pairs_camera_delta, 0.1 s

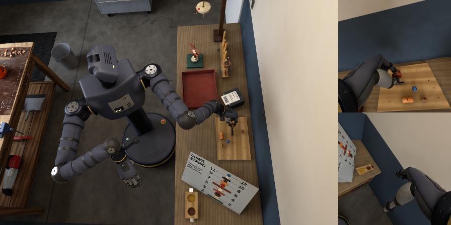R -167 297 1164, 11 38 92, 43 81 -39, 96, tips 15 -12 123, 21 106 124, 4 106 125, -13 107 122, -28 104 102. L 406 80 1514, 21 72 66, -97 26 2, 0, tips 16 -36 125, 19 -56 126, 7 -45 63, -10 -42 56, -22 -42 51. Camera 2424, -12 -38 -92

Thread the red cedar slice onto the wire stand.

R: position x=+0 y=+0 z=+0 | L: position x=-10 y=-53 z=-5 rotation rx=-0.3 ry=-1.1 rz=-2.8 thumb thumb_x=+3 thumb_y=-18 thumb_z=-6 index index_x=+1 index_y=+16 index_z=-7 middle middle_x=+0 middle_y=+0 middle_z=+0 ring ring_x=+0 ring_y=+0 ring_z=+0 little little_x=+1 little_y=+1 little_z=+1
